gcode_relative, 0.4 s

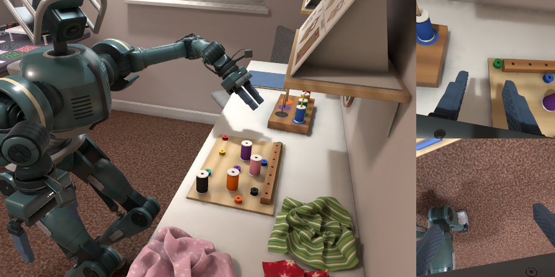R 336 -423 60, 0 0 -100, 0 -100 0, 110. L 575 221 124, 76 -8 -65, -10 -100 0, 43. Base. Camera 793 -769 571, -31 81 -50, 93 37 3

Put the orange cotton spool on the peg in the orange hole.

T2 G91 G1 X-6.6 Y-90.7 Z-6.7 A0.0 B0.0 C-0.4 S42.7
